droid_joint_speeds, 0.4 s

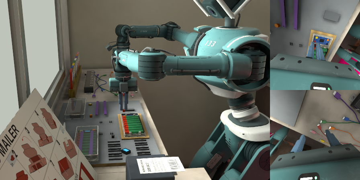R joints 117 77 -111 106 -83 94 -14, 403 -402 132, 0 0 -100, 67 -74 -1, 70. L joints 91 3 -95 84 92 -86 -10, 430 -66 61, 0 0 -100, -100 0 0, 7. Torso joints 361. Base. Camera 517 1170 485, -10 -96 -27, -99 11 0

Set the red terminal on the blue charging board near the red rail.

[0.00, 0.00, 0.00, 0.00, 0.00, 0.00, 0.00, 0.37, 0.00, 0.00, 0.00, 0.00, 0.00, 0.00, 0.00, 1.00, 0.000, 0.000, 0.000, 0.000]
